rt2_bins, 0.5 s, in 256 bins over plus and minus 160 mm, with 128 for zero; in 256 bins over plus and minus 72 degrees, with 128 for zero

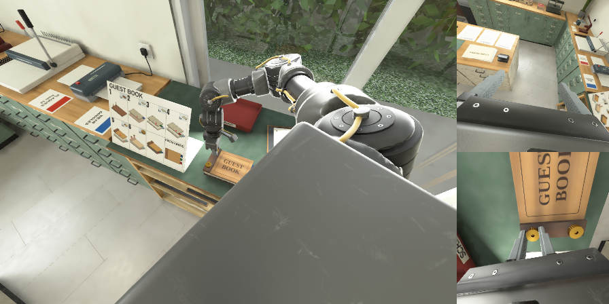R 470 -357 64, 0 0 -100, -51 86 0, 24. L 398 563 626, 79 26 -56, 31 -95 0, 110. Base. Head -46 56. Camera 99 -51 754, 39 -40 -83, -72 -69 0

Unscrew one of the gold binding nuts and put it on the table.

0 128 128 128 128 128 229 255 128 128 128 128 128 128 0 128 128 128 128 128
